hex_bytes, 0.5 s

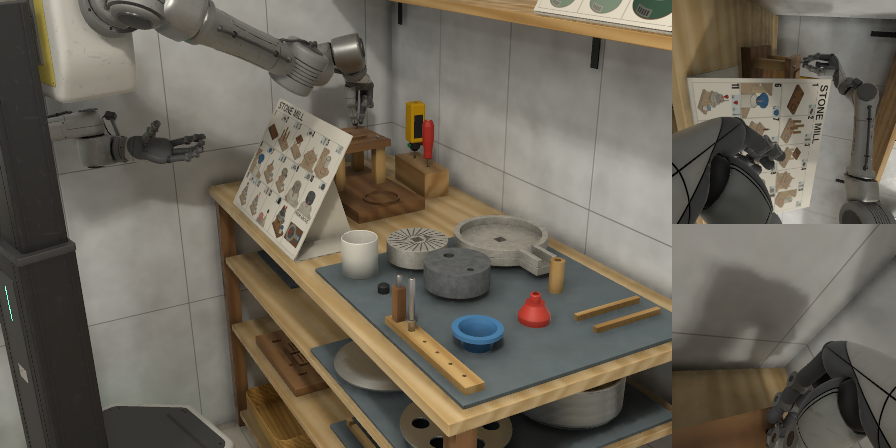R 39 542 2106, 0 100 0, 31 0 95, 3, tips 17 40 134, 26 59 136, 7 59 135, -11 44 66. L -391 485 1819, 70 -49 -52, -71 -53 -46, 104, tips 9 10 133, 25 -112 135, 6 -113 135, -11 -113 131. Base. Camera 1520, -1 37 93, 100 3 0

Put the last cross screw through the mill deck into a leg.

80580382A800800800FFF7FF80C804800800800800800800800800800800800800800800800000800800800800800800800800800800800800800800800
